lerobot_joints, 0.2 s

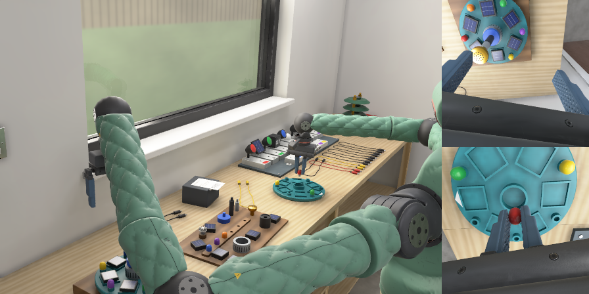R joints 89 46 -89 97 89 -91 111, 825 -233 94, -1 0 -100, 87 50 0, 16. L joints -14 87 41 105 94 -117 14, 546 715 310, 0 0 -100, 0 100 0, 110. Torso joints 558. Base. Camera -465 1154 804, 76 -57 -31, -59 -81 4
{"right_j1.pos": 89.0, "right_j2.pos": 45.5, "right_j3.pos": -88.5, "right_j4.pos": 96.7, "right_j5.pos": 89.4, "right_j6.pos": -90.5, "right_j7.pos": 111.2, "right_grip.pos": 15, "left_j1.pos": -14.4, "left_j2.pos": 86.9, "left_j3.pos": 41.4, "left_j4.pos": 104.6, "left_j5.pos": 93.9, "left_j6.pos": -116.5, "left_j7.pos": 14.1, "left_grip.pos": 100, "t1.pos": 557.8, "forward.pos": 0.0, "left.pos": 0.0, "turn_left.pos": 0.0}

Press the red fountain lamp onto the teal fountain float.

{"right_j1.pos": 89.4, "right_j2.pos": 48.1, "right_j3.pos": -90.0, "right_j4.pos": 93.6, "right_j5.pos": 89.4, "right_j6.pos": -89.2, "right_j7.pos": 105.6, "right_grip.pos": 0, "left_j1.pos": -14.2, "left_j2.pos": 87.3, "left_j3.pos": 41.5, "left_j4.pos": 104.3, "left_j5.pos": 94.2, "left_j6.pos": -116.7, "left_j7.pos": 14.1, "left_grip.pos": 100, "t1.pos": 552.9, "forward.pos": 0.0, "left.pos": 0.0, "turn_left.pos": 0.0}
